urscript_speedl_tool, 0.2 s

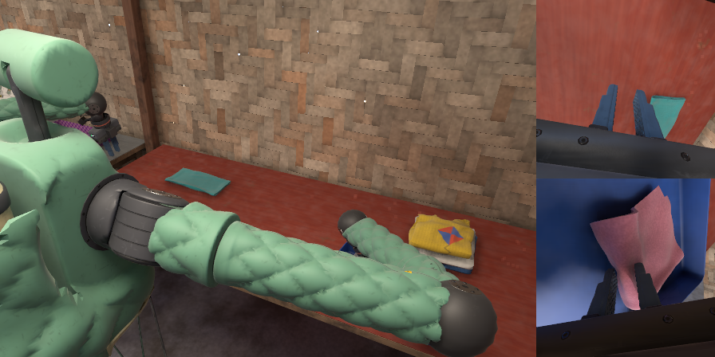R 346 829 840, 50 79 -36, 64 -62 -46, 24. L -604 674 1419, 11 98 18, 47 -21 86, 22. Base. Camera 1644, 0 49 87, 100 0 0

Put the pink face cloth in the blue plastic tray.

speedl(in_tool([-0.003, -0.001, -0.029, 0.00, 0.00, 0.00]), a=5) # right
rq_move(200) # right
speedl(in_tool([0.000, 0.000, 0.000, 0.00, 0.00, 0.00]), a=5) # left
rq_move(204) # left
set_base([0.000, 0.000, 0.00])
